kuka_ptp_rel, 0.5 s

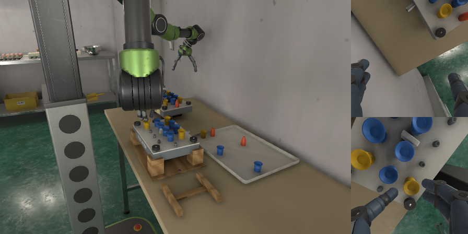R joints -70 -25 122 -20 -70 -142, 196 11 154, -9 -7 -99, -82 -56 11, 39, tips 0 -28 145, 12 29 146, -12 29 146. L joints 16 48 40 -35 -109 -62, 648 450 240, 0 0 -100, -77 64 1, 126, tips 0 75 145, 12 -74 147, -12 -74 147. Torso joints 843. Base. Camera -156 -851 535, 45 80 -38, 87 -49 1

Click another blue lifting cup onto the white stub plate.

R: PTP_REL {A1 31.20, A2 -4.42, A3 5.27, A4 5.47, A5 3.12, A6 -11.31}
R: GRIP(39.9)
L: PTP_REL {A1 0.03, A2 0.08, A3 -0.18, A4 0.02, A5 0.08, A6 0.03}
